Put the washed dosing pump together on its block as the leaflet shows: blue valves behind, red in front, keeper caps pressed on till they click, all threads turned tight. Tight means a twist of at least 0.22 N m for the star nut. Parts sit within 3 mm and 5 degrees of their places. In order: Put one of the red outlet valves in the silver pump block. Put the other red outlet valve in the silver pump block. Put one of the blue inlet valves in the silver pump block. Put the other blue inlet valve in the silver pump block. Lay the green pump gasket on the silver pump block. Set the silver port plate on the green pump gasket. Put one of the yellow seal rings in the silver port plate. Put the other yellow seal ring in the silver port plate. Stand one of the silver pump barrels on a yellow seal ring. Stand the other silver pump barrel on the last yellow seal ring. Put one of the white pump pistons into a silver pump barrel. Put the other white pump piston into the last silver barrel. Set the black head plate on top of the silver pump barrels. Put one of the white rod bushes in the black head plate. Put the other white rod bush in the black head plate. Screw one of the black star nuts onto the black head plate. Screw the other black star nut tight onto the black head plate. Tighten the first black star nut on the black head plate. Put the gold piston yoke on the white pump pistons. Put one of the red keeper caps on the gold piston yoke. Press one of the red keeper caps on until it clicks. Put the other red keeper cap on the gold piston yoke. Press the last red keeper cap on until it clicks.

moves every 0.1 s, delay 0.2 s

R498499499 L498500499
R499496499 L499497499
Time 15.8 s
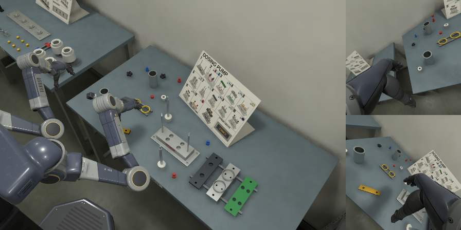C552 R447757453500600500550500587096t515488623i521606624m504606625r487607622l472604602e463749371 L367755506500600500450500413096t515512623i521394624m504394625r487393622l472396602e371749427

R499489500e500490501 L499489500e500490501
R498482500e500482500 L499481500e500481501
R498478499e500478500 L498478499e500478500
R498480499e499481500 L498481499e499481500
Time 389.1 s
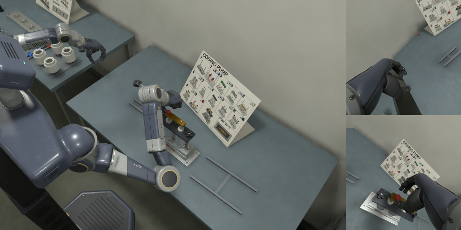C552 R496743452500600503567498574027t515526624i524568626m506568625r490541564l478539558e492734366 L403750539500600500420500439032t515477624i523430625m506429625r490460566l479461559e306701504

R502510502499500500500r500499501
R500511500
R500510499
R500513498
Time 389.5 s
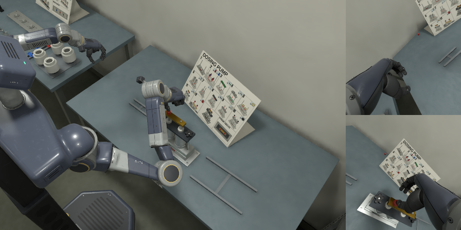C552 R498744455500600500567500574027t515526624i524568626m506568625r490540566l479540559e493732368 L403750539500600500420500439032t515477624i523430625m506429625r490460566l479461559e306701504

R500513499
hold
hold
Rt501497502
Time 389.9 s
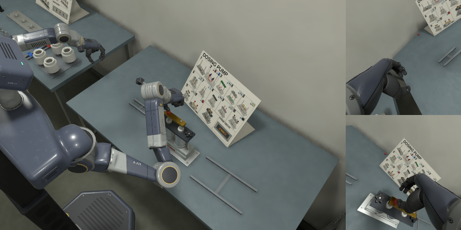C552 R497745455500600501567499574025t515528623i524568626m506568625r490540566l479540559e493733368 L403750538500600500420500439032t515477624i523430625m506429625r490460566l479461559e306701504

R501511499
R501504499
R501496498
R502486497t501498501
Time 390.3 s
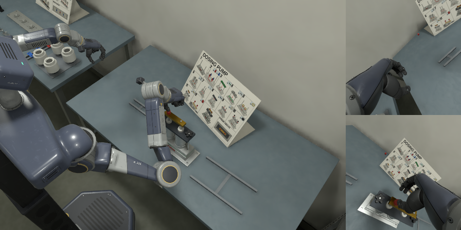C552 R498745455499600501567500574026t514527624i524568626m506568625r490540566l479540559e493733368 L403750538500600500420500439032t515477624i523430625m506429625r490460566l479461559e306701504

R504477493e506485498
R512478483t500501500
R522483473t500501499
R528491468
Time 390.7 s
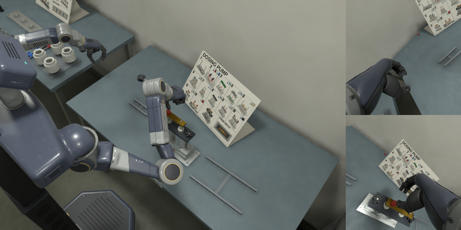C552 R499740454499600500567500574028t515525625i524568626m506568625r490540566l479540559e494730368 L404751539500600500420500439032t515477624i523430625m506429625r490460566l479461559e306701504

R530496468
R524499476
R515500484e497500487
R505500492
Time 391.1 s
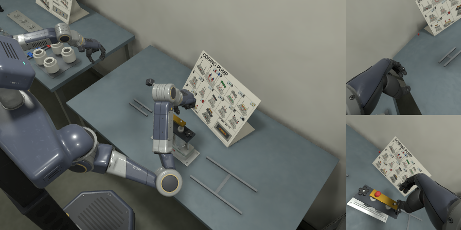C552 R510735442500600501567500574027t515526624i524568626m506568625r490540566l479540559e493730358 L403750538500600500420500439032t515477624i523430625m506429625r490460566l479461559e305701504

R500499497
R499499499
hold
B501500499
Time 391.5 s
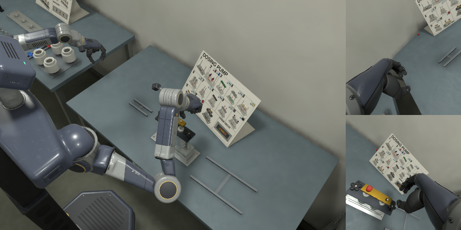C552 R514735438500600501567500574027t515526624i524568626m506568625r490540566l479540559e492730354 L403750539500600500420500439032t515477624i523430625m506429625r490460566l479461559e306701504

B506499493
B516497481
B527494468
B537492456
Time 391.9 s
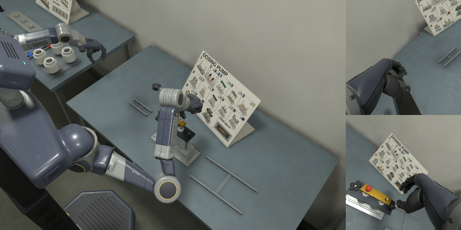C552 R515735437500600501568499573027t515526624i524568626m506568625r490540566l479540559e493730354 L405750539500600500420500440032t515477624i523430625m506429625r490460566l479461559e307701505

B544490448
B548489443
B549489442
B548490443
